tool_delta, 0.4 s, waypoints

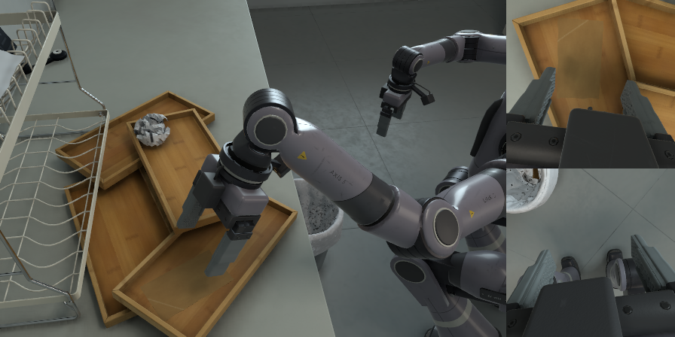R 407 825 1027, 0 100 0, 61 0 79, 94. L -69 516 372, -43 87 -25, -51 -1 86, 82. Camera 1391, 0 70 71, 100 0 0

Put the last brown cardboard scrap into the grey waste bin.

R500500500 L523485525506501490500
